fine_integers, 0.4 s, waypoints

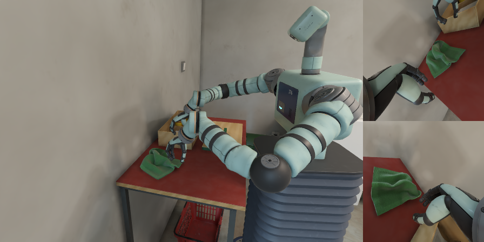R 536 -131 141, 0 0 -100, 100 2 0, 29, tips 13 19 104, 18 61 106, 3 60 105. L 518 128 141, -1 0 -100, -87 50 1, 30, tips 12 -18 104, 17 -60 105, 3 -61 105. Base. Camera 442 850 564, 8 -94 -34, -100 -8 0
53574,-13052,14077,-21917,-22465,8,2918,1251,1870,10416,1760,6053,10557,320,6044,10549,51816,12765,14065,15677,-27168,-63,3004,1235,-1793,10430,1748,-6039,10546,346,-6073,10538,0,0,0

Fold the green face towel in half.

53603,-8944,12939,-25047,-19028,-17,2914,1263,1844,10418,1756,6011,10520,322,6058,10473,58949,6678,12897,13636,-28353,100,2960,1223,-1793,10457,1739,-6029,10574,350,-6042,10567,-1,1,-1
